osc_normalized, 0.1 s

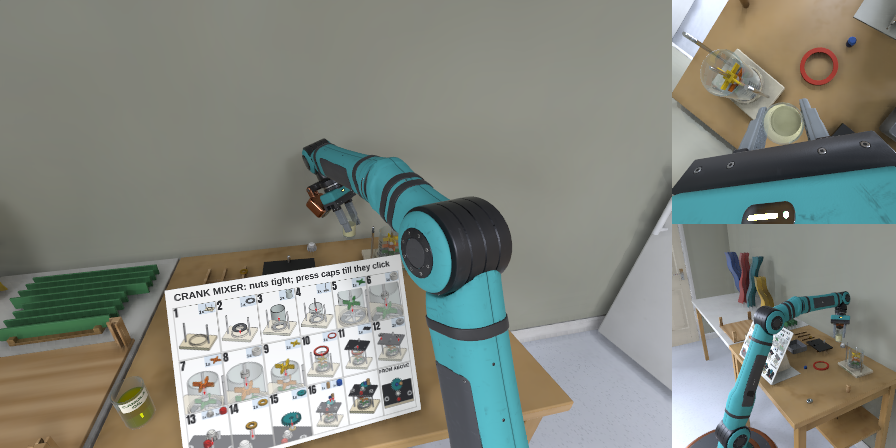R 744 262 963, -23 -44 -87, -89 46 0, 43. Base. Camera -67 252 1393, 88 6 -47, 7 -100 -1

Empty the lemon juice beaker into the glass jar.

[0.070, -0.096, 0.055, 0.002, 0.001, 0.014, 0.40, 0.000, 0.000, 0.000]
